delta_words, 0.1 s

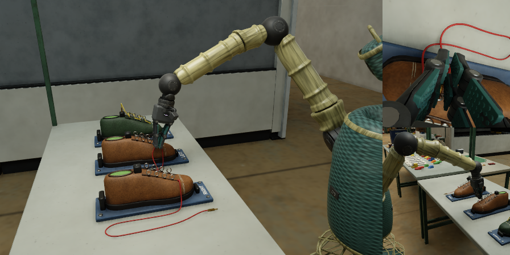R -138 497 1171, -23 96 -19, -92 -27 -27, 6. Camera 1426, 0 35 94, 100 1 0

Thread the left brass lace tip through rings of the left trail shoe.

R left 1 up 1 away 11 tipaway 2 tipleft 1 close 6
